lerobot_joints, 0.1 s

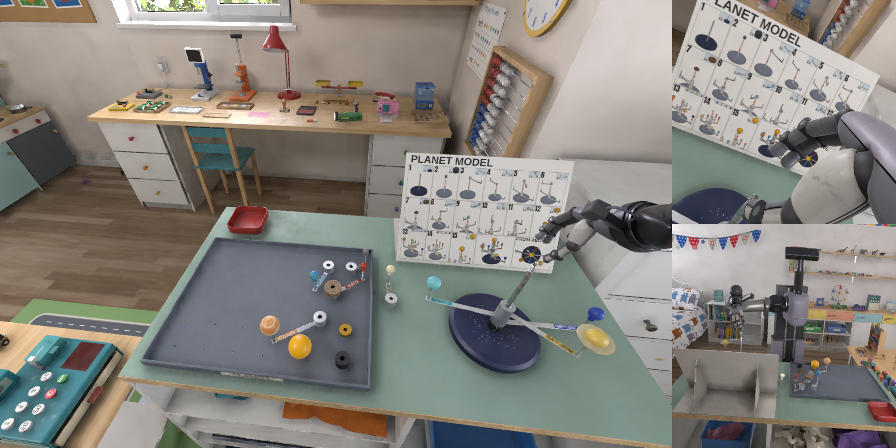R joints 141 102 67 107 -98 -78 43, 436 -419 1079, 18 33 -93, 87 -50 -1, 39, tips 13 13 104, 20 65 105, 5 65 105, -8 34 55. Torso joints 757. Base. Head -8 41. Camera 134 -14 1438, 75 -10 -65, -14 -99 0
{"j1.pos": 141.3, "j2.pos": 102.1, "j3.pos": 67.4, "j4.pos": 107.0, "j5.pos": -98.0, "j6.pos": -78.0, "j7.pos": 42.7, "grip.pos": 49, "thumb_x.pos": 12.9, "thumb_y.pos": 13.1, "thumb_z.pos": 104.4, "index_x.pos": 19.7, "index_y.pos": 65.0, "index_z.pos": 105.4, "middle_x.pos": 5.2, "middle_y.pos": 65.1, "middle_z.pos": 105.0, "ring_x.pos": -8.2, "ring_y.pos": 33.8, "ring_z.pos": 55.3, "t1.pos": 756.6, "forward.pos": 0.0, "left.pos": 0.0, "turn_left.pos": 0.0, "pan.pos": -8.0, "tilt.pos": 40.9}

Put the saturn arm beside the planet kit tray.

{"j1.pos": 140.0, "j2.pos": 104.0, "j3.pos": 65.8, "j4.pos": 108.3, "j5.pos": -99.4, "j6.pos": -75.5, "j7.pos": 42.6, "grip.pos": 49, "thumb_x.pos": 13.0, "thumb_y.pos": 12.3, "thumb_z.pos": 104.4, "index_x.pos": 19.6, "index_y.pos": 65.4, "index_z.pos": 105.3, "middle_x.pos": 5.2, "middle_y.pos": 65.2, "middle_z.pos": 105.1, "ring_x.pos": -8.2, "ring_y.pos": 34.0, "ring_z.pos": 55.1, "t1.pos": 756.6, "forward.pos": 0.0, "left.pos": 0.0, "turn_left.pos": 0.0, "pan.pos": -8.0, "tilt.pos": 40.9}
